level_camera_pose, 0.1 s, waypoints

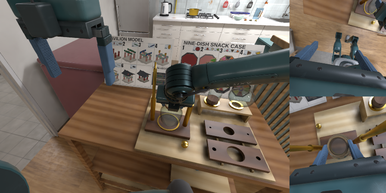R 106 339 360, 13 85 52, 97 -1 -22, 57. L -123 126 219, 0 100 0, 97 0 -23, 110. Base. Camera 492, 0 64 77, 100 0 0
R526585340513585552597499478057 L469532305500600500597500477110 B500500500

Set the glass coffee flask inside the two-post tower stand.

R527589342513584552597499476051 L469531305
